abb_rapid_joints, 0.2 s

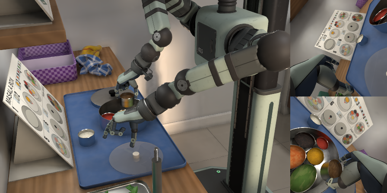R joints 133 -9 51 122 65 1 50, 421 -67 90, -4 -10 -99, 92 -39 0, 35, tips 13 7 104, 13 71 105, 5 38 53, -9 36 47. L joints 135 61 28 121 14 22 -77, 531 252 116, 34 3 -94, -84 45 -29, 48, tips 13 2 105, 13 -80 106, 5 -37 62, -8 -34 55. Torso joints 642. Base. Camera 690 1056 655, -26 -86 -44, -95 31 -4
T_ROB_R: MoveAbsJ [133.0,-9.2,51.2,121.6,65.3,0.8,50.4], vmax, fine, tool0;
T_ROB_R: g_MoveTo 35.0;
T_ROB_R: Set_thumb [12.7,7.1,104.4];
T_ROB_R: Set_index [13.2,71.3,105.3];
T_ROB_R: Set_middle [5.1,38.0,52.8];
T_ROB_R: Set_ring [-8.5,35.5,47.0];
T_ROB_L: MoveAbsJ [134.6,61.0,28.2,121.1,14.2,22.0,-76.6], vmax, fine, tool0;
T_ROB_L: g_MoveTo 47.6;
T_ROB_L: Set_thumb [12.7,1.7,104.8];
T_ROB_L: Set_index [12.6,-80.5,105.5];
T_ROB_L: Set_middle [5.3,-36.6,62.1];
T_ROB_L: Set_ring [-8.3,-34.0,55.2];
Set_torso [642.0];
Set_base [0.0,0.0,0.0];

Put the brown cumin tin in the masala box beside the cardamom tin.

T_ROB_R: MoveAbsJ [131.3,-10.1,50.0,121.4,64.9,2.4,51.3], vmax, fine, tool0;
T_ROB_R: g_MoveTo 19.8;
T_ROB_R: Set_thumb [13.2,17.4,104.0];
T_ROB_R: Set_index [13.8,61.2,105.0];
T_ROB_R: Set_middle [5.1,38.0,52.7];
T_ROB_R: Set_ring [-8.5,35.2,47.7];
T_ROB_L: MoveAbsJ [134.6,61.1,28.2,121.1,14.2,21.9,-76.7], vmax, fine, tool0;
T_ROB_L: g_MoveTo 47.3;
T_ROB_L: Set_thumb [12.6,1.6,104.8];
T_ROB_L: Set_index [12.6,-80.4,105.5];
T_ROB_L: Set_middle [5.4,-36.7,61.9];
T_ROB_L: Set_ring [-8.3,-34.0,55.3];
Set_base [-0.1,0.2,0.0];
